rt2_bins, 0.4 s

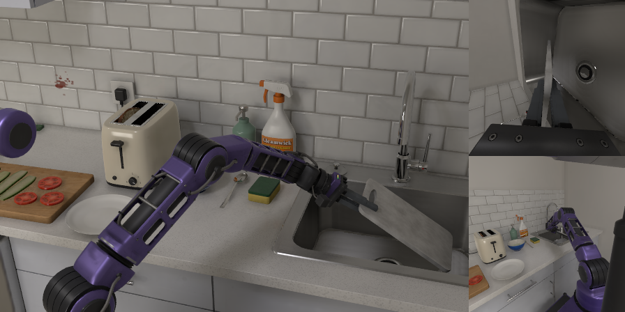R 643 -468 948, 23 -83 -51, 0 52 -85, 11. Camera -737 -588 1792, 84 30 -45, 32 -95 -3

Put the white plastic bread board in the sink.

0 131 99 96 135 128 129 255
